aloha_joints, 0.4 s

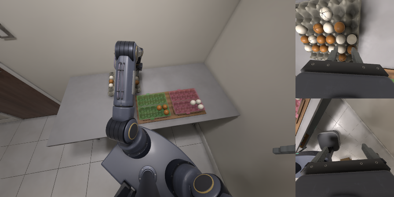R joints 19 -5 0 100 -19 79 -17, 326 -397 1156, 0 0 -100, 0 -100 0, 110. L joints 17 49 -23 64 -15 60 12, 504 523 918, -13 18 -98, 56 -80 -22, 43. Torso joints 568. Base. Head 35 58. Camera 29 40 1567, 43 30 -85, 57 -82 0
[0.298, 0.858, -0.400, 1.124, -0.254, 1.054, 0.209, 0.39, 0.338, -0.091, -0.006, 1.740, -0.333, 1.381, -0.299, 1.00, 0.568, 0.000, 0.000, 0.000, 0.611, 1.013]

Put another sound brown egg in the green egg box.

[0.453, 1.055, -0.390, 0.715, -0.182, 1.231, 0.212, 0.39, 0.338, -0.091, -0.006, 1.741, -0.334, 1.381, -0.299, 1.00, 0.568, 0.000, 0.000, 0.000, 0.610, 1.013]
